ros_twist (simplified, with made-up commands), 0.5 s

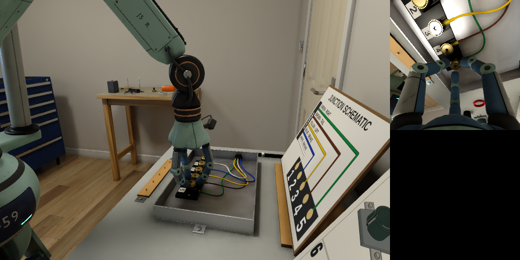R 463 163 46, 1 0 -100, 59 -81 0, 24, tips 0 -20 146, 17 10 147, -17 10 146. Base. Camera 622 -348 343, -26 91 -31, 96 26 -3

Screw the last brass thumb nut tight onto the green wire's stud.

twist: {linear: {x: 0.000, y: 0.001, z: 0.001}, angular: {x: -0.02, y: -0.01, z: 2.08}}
gripper: {position: 0.024}
thumb: {thumb_x: 0.000, thumb_y: 0.000, thumb_z: 0.000}
index: {index_x: 0.000, index_y: 0.000, index_z: 0.000}
middle: {middle_x: 0.000, middle_y: 0.000, middle_z: 0.000}
cmd_vel: {linear: {x: 0.000, y: 0.000}, angular: {z: 0.000}}
